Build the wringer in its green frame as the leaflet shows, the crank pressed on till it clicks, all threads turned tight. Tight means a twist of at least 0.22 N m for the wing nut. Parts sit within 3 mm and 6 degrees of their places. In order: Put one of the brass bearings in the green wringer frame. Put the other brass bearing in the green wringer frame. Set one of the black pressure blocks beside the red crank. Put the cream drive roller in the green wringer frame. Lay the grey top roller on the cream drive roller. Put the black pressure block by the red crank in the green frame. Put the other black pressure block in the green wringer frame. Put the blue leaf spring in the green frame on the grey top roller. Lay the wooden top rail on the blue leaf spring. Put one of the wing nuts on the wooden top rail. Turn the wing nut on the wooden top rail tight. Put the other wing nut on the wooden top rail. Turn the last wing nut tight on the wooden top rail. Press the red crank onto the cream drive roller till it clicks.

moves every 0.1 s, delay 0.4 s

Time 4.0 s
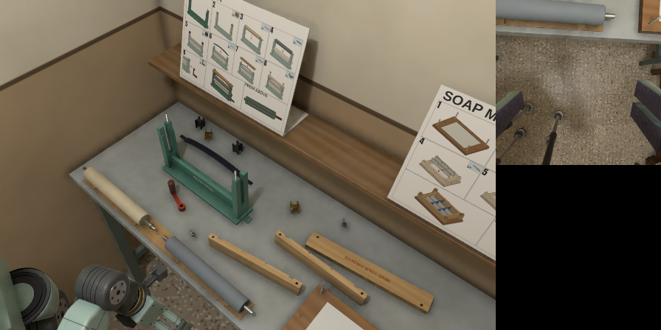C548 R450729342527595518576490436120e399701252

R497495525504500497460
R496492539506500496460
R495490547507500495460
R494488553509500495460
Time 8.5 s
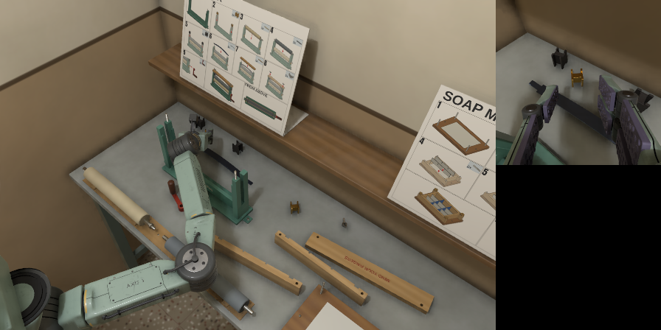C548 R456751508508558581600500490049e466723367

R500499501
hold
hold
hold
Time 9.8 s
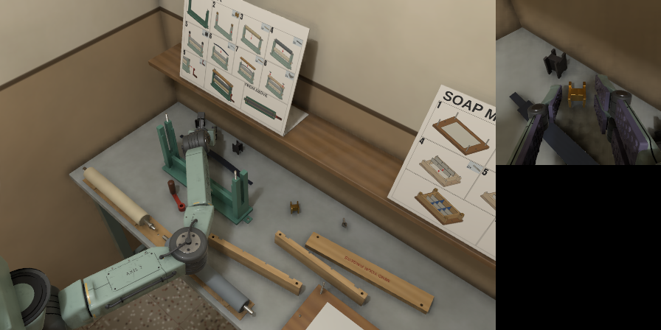C548 R457763524503558582600500497040e459730382

hold
hold
R500500500500501500460
hold
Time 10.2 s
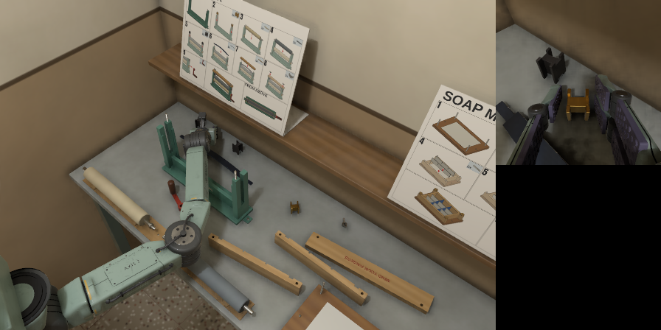C548 R457768530503558582600500496040e454733389

R500500500500500500500
hold
hold
hold
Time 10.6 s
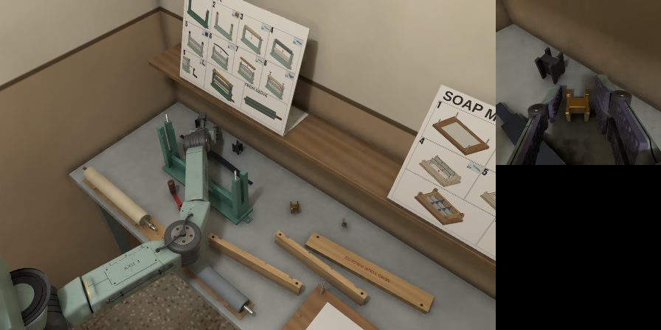C548 R458769530504557582600500495039e454733389

hold
hold
hold
hold
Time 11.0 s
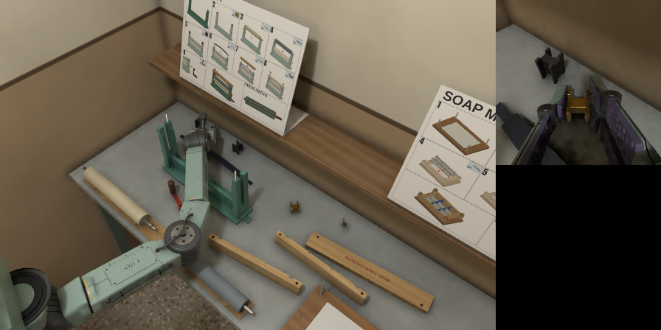C548 R457769530504557582600500495025e454733389

R500488500
R500475499
R497463491500504500500
R494460483500507501500
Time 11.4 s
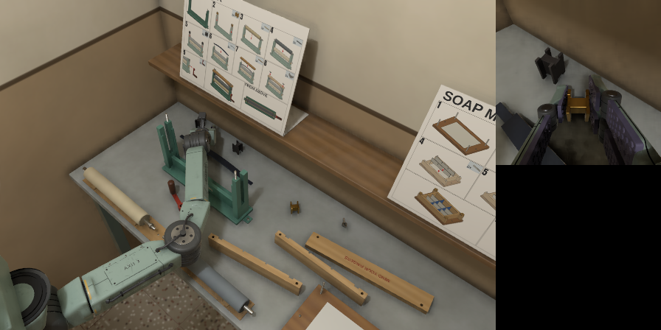C548 R458769530504557582600500495025e454733389

R492457478501509501500
R492459478500510501500
R491462480500510501500
R491465482500509501500
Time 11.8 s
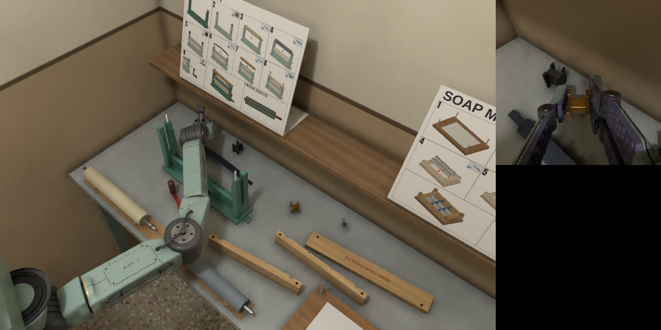C548 R457757527507557582600500491025e455728388

R491467484500508501500
R489467485500509501500
R487467486500510500500
R485467486499511500500e493471502
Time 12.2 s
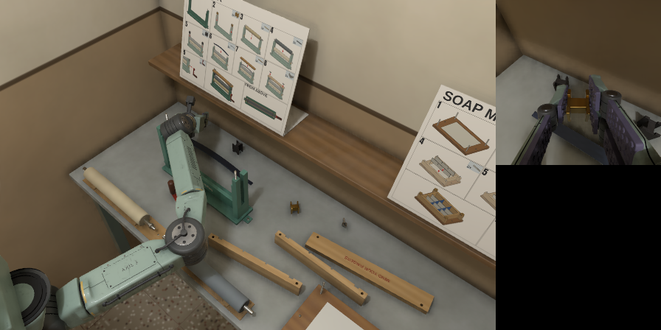C548 R453740518518557580597501478025e459718381

R481465485499512500500
R477462483499513499500
R474465482500514499500
R474470481500514499500
